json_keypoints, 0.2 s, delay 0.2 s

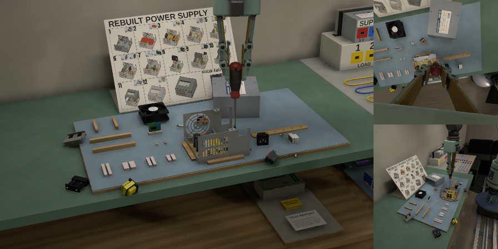R 780 496 221, 1 -1 -100, -69 -72 0, 30. Base. Camera -223 1558 816, 67 -59 -46, -67 -74 -3
{"arm": {"points": [778.8, 497.1, 341.1, 797.4, 514.6, 221.2, 762.7, 478.1, 221.1]}, "base": [0.0, 0.0, 0.000]}

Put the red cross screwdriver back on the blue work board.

{"arm": {"points": [792.9, 461.7, 354.1, 782.2, 486.9, 235.5, 769.0, 448.0, 235.5]}, "base": [0.0, 0.1, 0.000]}
